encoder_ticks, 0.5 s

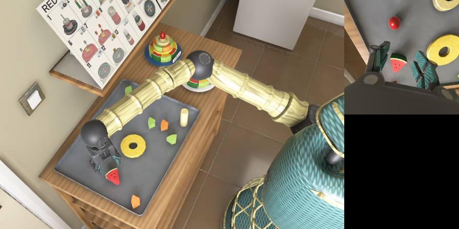R joints 111 8 83 69 -69 -95 -78, 821 135 929, 0 -1 -100, -66 -75 1, 65. Torso joints 380. Camera 481 570 2036, 11 -53 -84, -97 -22 1
3316,2142,2992,2836,1262,971,1158,65,380

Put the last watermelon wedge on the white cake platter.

3312,2142,2986,2843,1261,980,1168,65,380
